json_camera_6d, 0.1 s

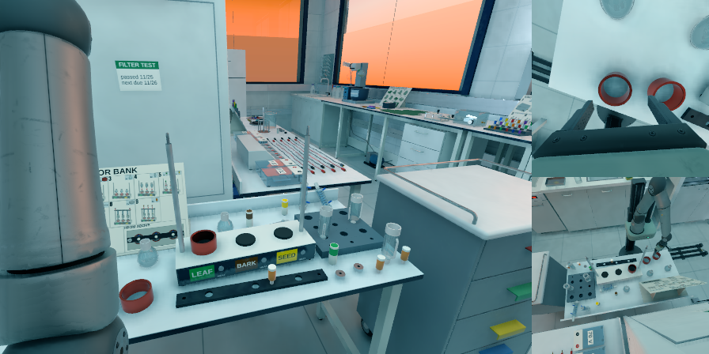R -436 266 607, -1 93 37, 73 -25 64, 98. Base. Camera 569, 1 -93 -36
{"arm": {"position": [-0.436, 0.266, 0.607], "rotation": [-0.686, -0.277, 0.673, 0.727, -0.246, 0.641], "gripper": 0.098}, "base": [0.000, 0.000, 0.000]}

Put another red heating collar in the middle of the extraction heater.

{"arm": {"position": [-0.448, 0.271, 0.607], "rotation": [-0.705, -0.270, 0.656, 0.709, -0.253, 0.658], "gripper": 0.098}, "base": [0.000, 0.000, 0.000]}
